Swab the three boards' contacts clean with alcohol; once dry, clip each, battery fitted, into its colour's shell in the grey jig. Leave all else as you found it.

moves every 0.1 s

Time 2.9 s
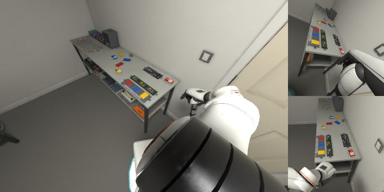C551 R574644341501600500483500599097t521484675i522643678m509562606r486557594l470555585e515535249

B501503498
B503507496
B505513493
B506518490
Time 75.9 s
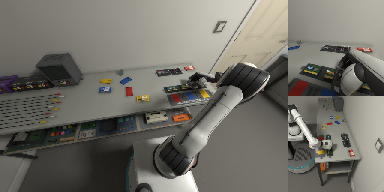C552 R596651395439578488482501598000t524558654i527574656m509564589r485561579l469560572e579556308

Rt500504498i500497499
hold
hold
hold
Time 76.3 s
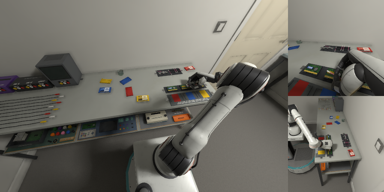C552 R596651395439578488482501598000t524558654i527574656m509564589r485561579l469560572e579556308

R498499500
hold
hold
hold
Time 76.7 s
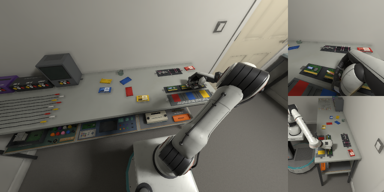C552 R596651396439578488482501598000t524558654i527574656m509564589r485561579l469560572e579556308

R499502499
R498506499
R498507499
R497505499
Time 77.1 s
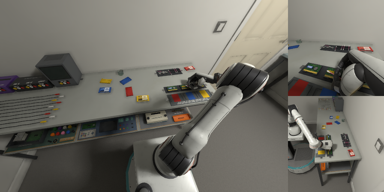C552 R595653396439578488482501598000t524558654i527574656m509564589r485561579l469560572e579557309

R491502498
R483501497500500499500
R475499495
R470498494
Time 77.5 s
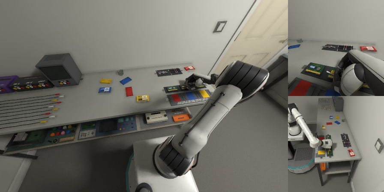C552 R589655395439579488482501598000t524558654i527574657m509564589r485561579l469560572e575554308

R467499493
R468499494t501505497i501496498
R473499495i501497498
R482499496
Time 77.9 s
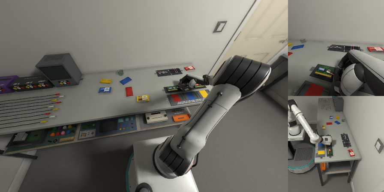C552 R576654392440579488482501598000t524558654i527574656m509564589r485561579l469560572e568548305

R501499499
R521499503
R538499506i500496498
R547500508i500497498
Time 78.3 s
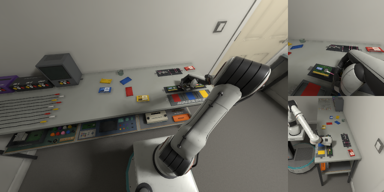C552 R580654393440579488482501598000t524558654i527575656m509564589r485561579l469560572e572551306

R543500507i501496498
R529500504t501506497i501495498
R504499500t501507496i501494497
R481499496t501508495i501493496
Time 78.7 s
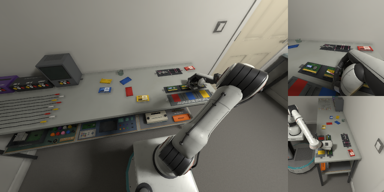C552 R595655396439578487482501598000t524558654i527575656m509564589r485561579l469560572e579557309

R462499493t502510495i502492496
R455499492t501506496i501495497
R459499492t501505497i500496498
R470499494t501506496i500495497
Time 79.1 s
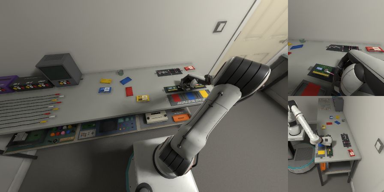C552 R580655393440579488482501598000t524558654i527575656m509564589r485561579l469560572e570549305

R484499496t501507496i501494497
Ri501495498
Rt501505498i500497499
hold
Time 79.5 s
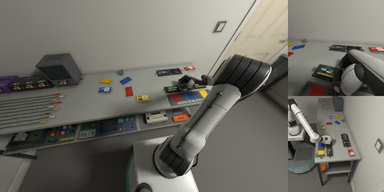C552 R574655392440579488482501598000t524558654i527575656m509564589r485561579l469560572e567547304

R501499500t501505497
R511499501i501497498
R523500503
R536500505
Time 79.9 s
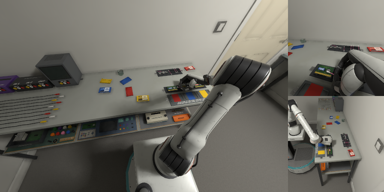C552 R579655393440579488482501598000t524559654i527575656m509564589r485561579l469560572e570549305

R544499507
R540499506
R528500504t501505497i500495498
R503500500t501507496
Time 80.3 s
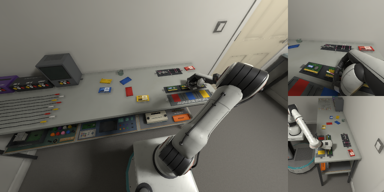C552 R594655395439578487482501598000t524559654i527575656m509564589r485561579l469560572e579557309

R479499496t501506497
R458499493t501507496i501494497
R451499491t501504497i501497498
R456499492t501505497i501496498
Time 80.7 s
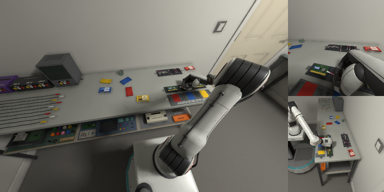C552 R581655393440579488482501598000t524558654i527575656m509564589r485561579l469560572e571550306

R469499494t501506497i501495498
R494499498t501507496i501494497
R519499502t501509495i501493496
R540499506t502510495i502492496
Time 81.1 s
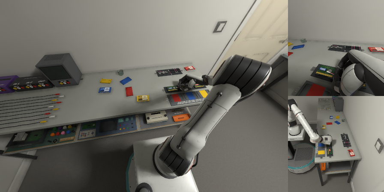C552 R576654392440579488482501598000t524558654i527575656m509564589r485561579l469560572e569548305

R549500508t501506497i501495498
R543500507t501507496i501494497
R530500504t501508495i500493496
R504500500t501510494i501492495
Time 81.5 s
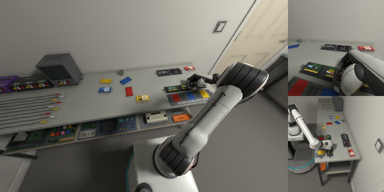C552 R595655395439578487482502598000t524558654i527575656m509564589r485561579l469560572e579557309

R479499496t502511494i502491495
R458499493
R451499491t502507496i501494497
R455499491t501504497i500497498
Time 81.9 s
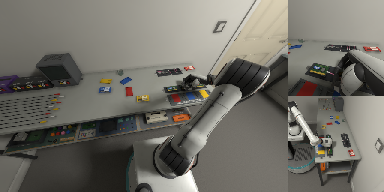C552 R581655393440579488482501598000t524558654i527575656m509564589r485561579l469560572e571550306

R468499493t501506497i500496498
R494499498t501507496i501495497
R519499503t501506497i501496498
R541499507t501507496i501495497
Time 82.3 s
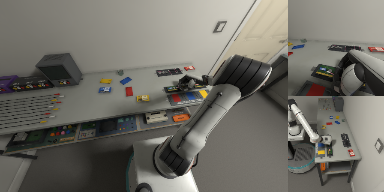C552 R577654392440579488482501598000t524558654i527575656m509564589r485561579l469560572e569548305

R549500508t501505497i500497498
R543500507
R531499505t502506497i501495498
R514495502t501507496i501494497
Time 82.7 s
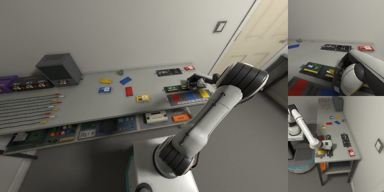C552 R595655395439578487482502598000t524558654i527575656m509564589r485561579l469560572e579557309

R500490502t501506497i501495498
R490485514t501505497i501496498
R487482528i501497499
R487485535
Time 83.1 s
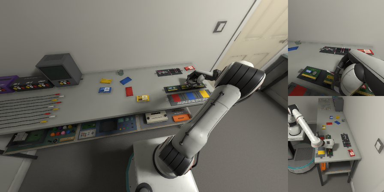C552 R594649402440579488482502598000t524558654i527574656m509564589r485561579l469560572e578557311

R487489534
R492494520
hold
Rt501506497i500496498
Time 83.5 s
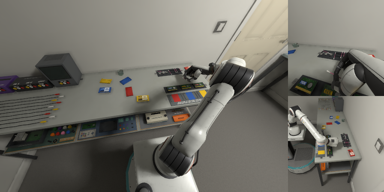C552 R590647411440579487481502598000t525558654i527574656m509564589r485561579l469560572e577560315

Rt501505498i500497499
R499499499
Rt501505497
R497500494
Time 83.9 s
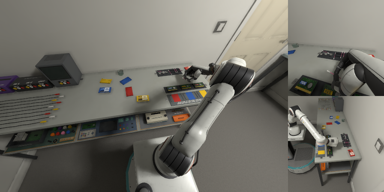C552 R590647411440579488482502598000t524559654i527575656m509564589r485561579l469560572e576560315

R493501486
R486502474500500501500
R478505460
R478508459i501496498
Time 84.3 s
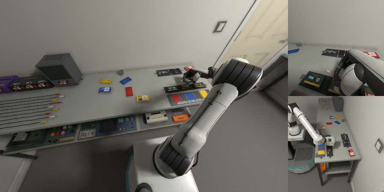C552 R586648403439578488482501598000t524558654i527575656m509564589r485561579l469560572e573553309

R485510471500499500500
R492511485t501506496i501495497
R497508495499499501500t501507496i501494497
R499506499t501506496i501495497
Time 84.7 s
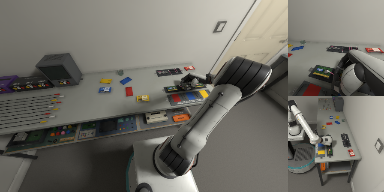C552 R580653393438578488482501598000t525558654i527574656m509564589r485561579l469560572e571549305

R499505499t500505497i500497498
R497504499
R495502499i500497499
R493500498
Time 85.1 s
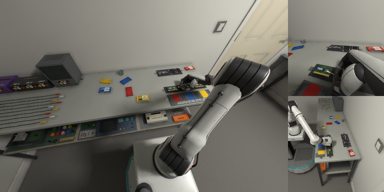C552 R579655393438577487481501598000t524559654i527575656m509564589r485561579l469560572e571550306

R490499498
R490499498
R492499498
R498499499
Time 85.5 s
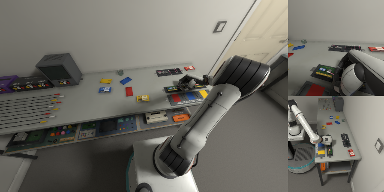C552 R576654392438578487481501598000t524558654i527575656m509564589r485561579l469560572e569548305

R505500500
R511500501
R513499501
R506499500
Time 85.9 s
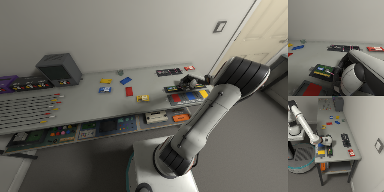C552 R580654393438578487481501598000t524558654i527575656m509564589r485561579l469560572e571550306

R495500499
R487499498
R485499497
hold
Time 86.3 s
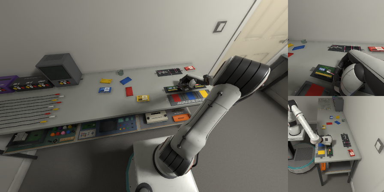C552 R576655392438578487481501598000t524558654i527575656m509564589r485561579l469560572e569549305

R503500499
R511499501
R514499502
R511497501
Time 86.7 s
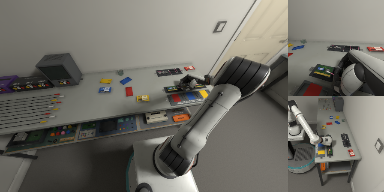C552 R578654393438578487481501598000t524558654i526575656m509564589r485561579l469560572e571550306

R504494500
R504488509
R512483526
R520484538
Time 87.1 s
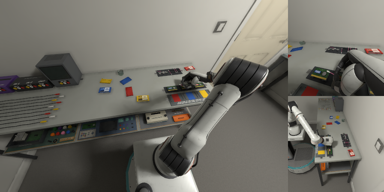C552 R582651396438578487481501598000t524558654i527575656m509564589r485561579l469560572e573552308

R522488542
R517492532t501506497i501496498
R507496515t501507496i501494497
Rt501508496
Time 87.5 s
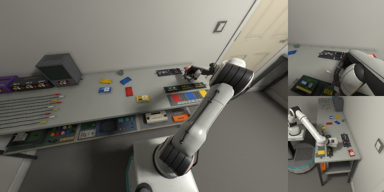C552 R590647411438577486481502598000t524559654i527575656m509564589r485561579l469560572e577561316

Rt501507496
Rt501504497i501497498
R499497500501503500500
R498494503503508500500
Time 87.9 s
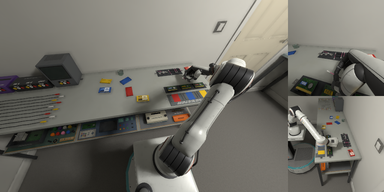C552 R590647412438578488483501598000t524558654i527575656m509564589r485561579l469560572e577560315

R495490506504515500500i500497499
R492486510505523500500t501505498i500496499
R488485514506527498500t501505497
R486487517506529495500t501506497i501495498
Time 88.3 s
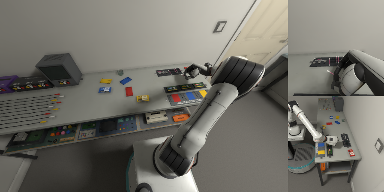C552 R587642418438578512512494599000t524558654i527574656m509564589r485561579l469560572e568549307

R485490518504529492500t501508496i501495497
R485492519502527491500t501509495i501494496
R485494519501524490500t502510495i502492496
R485496520500522489500t502511494i502491495
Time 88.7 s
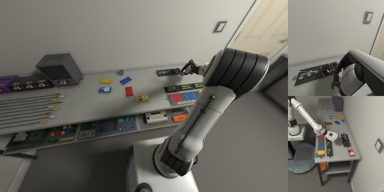C552 R582639428457583536548487587000t524559654i527574656m509564589r485561579l469560572e553539298

R484499521498521489500
R486502520496520490500
R486503521495519491500
R486505523494519492500
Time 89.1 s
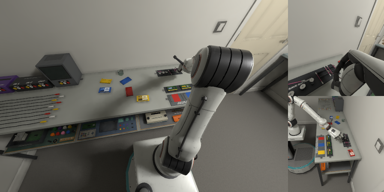C552 R579640436479588542567482572000t525559654i527574656m509564589r485561579l469560572e545538300

R485508525492521493500
R486511525491522494500
R486513525491522495500
R487515523492521498500
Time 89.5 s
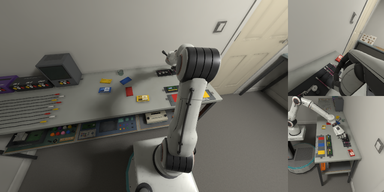C552 R574645447501594533587483546000t525559654i527574656m509564589r485561579l469560572e538546314

R489515520493520500500
R491514517494518501500
R493512514495514502500
R495509509497509502500
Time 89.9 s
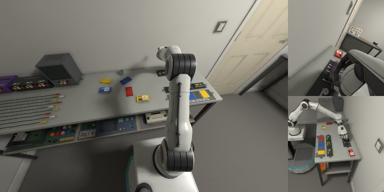C552 R571652454507597523596487523000t525559654i527574656m509564589r485561579l469560572e534559330

R498506505499505501500
hold
Rt501510494i501492496
Rt501507496i501495498
